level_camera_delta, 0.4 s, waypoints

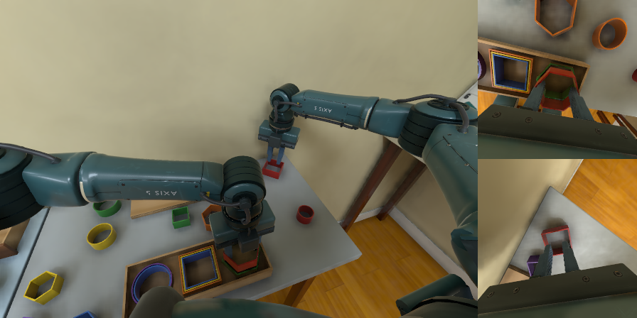R 115 446 506, -2 100 1, 91 2 -42, 20. L 6 437 208, 0 100 0, 95 0 31, 47. Base. Camera 503, 0 66 75, 100 0 0

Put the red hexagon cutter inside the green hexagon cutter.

R500505499 L500503501500500500504
